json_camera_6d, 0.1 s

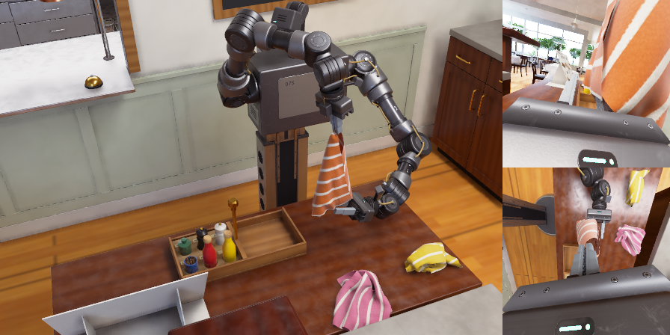R 262 -119 1582, 21 73 66, 60 44 -67, 3. L 274 130 1702, -90 -3 -43, -35 -53 77, 32. Base. Camera 1272, -4 -82 -57
{"right": {"position": [0.262, -0.119, 1.582], "rotation": [0.775, -0.532, 0.341, 0.596, 0.437, -0.674], "gripper": 0.003}, "left": {"position": [0.274, 0.130, 1.702], "rotation": [0.247, -0.849, -0.468, -0.350, -0.528, 0.773], "gripper": 0.032}, "base": [0.000, 0.000, 0.000]}

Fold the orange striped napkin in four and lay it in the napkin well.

{"right": {"position": [0.262, -0.119, 1.582], "rotation": [0.775, -0.532, 0.342, 0.597, 0.437, -0.673], "gripper": 0.003}, "left": {"position": [0.272, 0.129, 1.701], "rotation": [0.253, -0.848, -0.466, -0.350, -0.529, 0.773], "gripper": 0.032}, "base": [0.000, 0.000, 0.000]}
